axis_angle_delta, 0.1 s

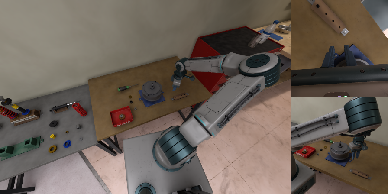R 480 -201 120, 0 1 -100, -85 52 0, 22. Base. Head -12 55. Camera -7 134 796, 55 -12 -82, -22 -98 0

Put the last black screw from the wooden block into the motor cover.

position: -0.1 -4.8 -2.0; rotation: 0.01 0.00 1.00 2.1
base: 0.0 0.0 0.0
head: 0.1 0.0
